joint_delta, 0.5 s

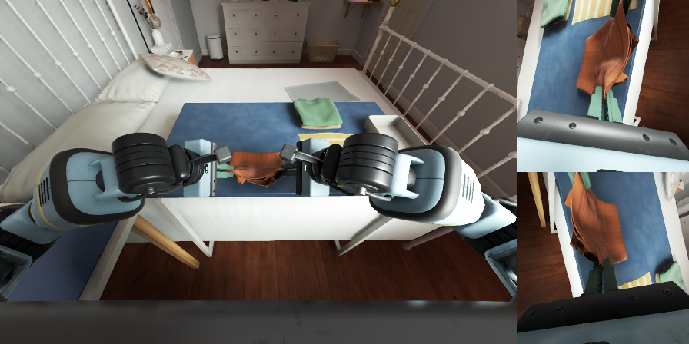R joints 88 38 -59 132 -135 82 -18, 490 -71 889, 54 40 -73, 81 -2 59, 5. L joints 85 38 -55 132 -134 83 -21, 487 78 888, 53 -42 -74, -81 0 -58, 6. Torso joints 336. Base. Head 0 52. Camera 213 0 1230, 62 0 -78, 0 -100 0

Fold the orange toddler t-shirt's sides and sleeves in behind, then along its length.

R591450552353687551444501 L606453537352685553456499 T499 B500500500
